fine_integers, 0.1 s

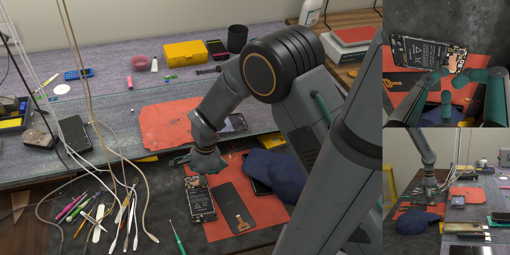R 253 449 766, 0 0 -100, 93 37 0, 10, tips 0 -2 148, 16 10 108, -17 9 108. Camera -253 192 1577, 60 35 -72, 51 -86 0
25260,44950,76613,-17562,-26007,-49,1031,0,-166,14803,1602,965,10785,-1670,928,10802

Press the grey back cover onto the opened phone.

25306,44931,76823,-17554,-26015,-27,966,0,-51,14676,1609,973,10777,-1681,933,10795
